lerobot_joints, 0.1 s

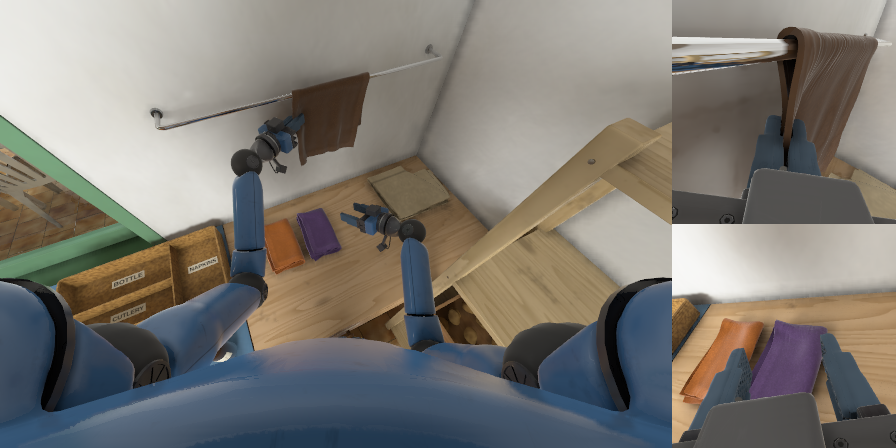R joints 0 -2 107 55 -63 -47, 550 -50 1005, 57 73 -37, 73 -66 -18, 60. L joints 1 23 102 48 -46 -37, 729 112 1234, 86 -51 0, -51 -86 0, 7. Torso joints 737. Base. Head 0 58. Camera 99 0 1648, 53 0 -85, 0 -100 0
{"right_j1.pos": -0.2, "right_j2.pos": -1.7, "right_j3.pos": 107.3, "right_j4.pos": 55.3, "right_j5.pos": -62.9, "right_j6.pos": -46.9, "right_grip.pos": 63, "left_j1.pos": 1.3, "left_j2.pos": 23.1, "left_j3.pos": 102.0, "left_j4.pos": 47.7, "left_j5.pos": -46.0, "left_j6.pos": -37.0, "left_grip.pos": 8, "t1.pos": 736.8, "forward.pos": 0.0, "left.pos": 0.0, "turn_left.pos": 0.0, "pan.pos": 0.0, "tilt.pos": 58.0}

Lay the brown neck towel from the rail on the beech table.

{"right_j1.pos": -0.3, "right_j2.pos": -1.7, "right_j3.pos": 107.3, "right_j4.pos": 55.3, "right_j5.pos": -62.9, "right_j6.pos": -46.9, "right_grip.pos": 63, "left_j1.pos": 4.5, "left_j2.pos": 21.8, "left_j3.pos": 104.0, "left_j4.pos": 50.6, "left_j5.pos": -48.4, "left_j6.pos": -38.6, "left_grip.pos": 8, "t1.pos": 736.8, "forward.pos": -0.1, "left.pos": 0.0, "turn_left.pos": 0.0, "pan.pos": 0.0, "tilt.pos": 58.0}
